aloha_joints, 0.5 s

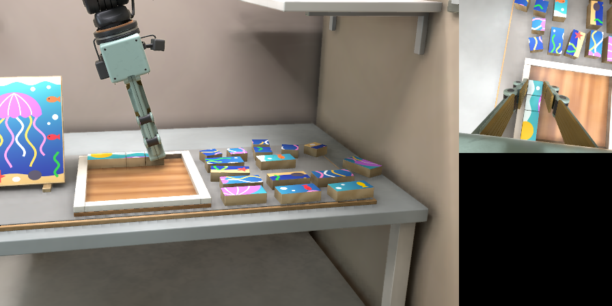R joints 16 53 88 -26 37 -86, 874 -334 800, 0 -27 -96, -100 -1 0, 43. Torso joints 76. Base. Camera -298 -250 1164, 93 -20 -31, -20 -98 2
[0.279, 0.920, 1.537, -0.448, 0.652, -1.506, 0.24, 0.076, 0.000, 0.000, 0.000]

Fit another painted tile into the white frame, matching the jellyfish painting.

[0.279, 0.917, 1.539, -0.447, 0.652, -1.507, 0.25, 0.076, 0.000, 0.000, 0.000]
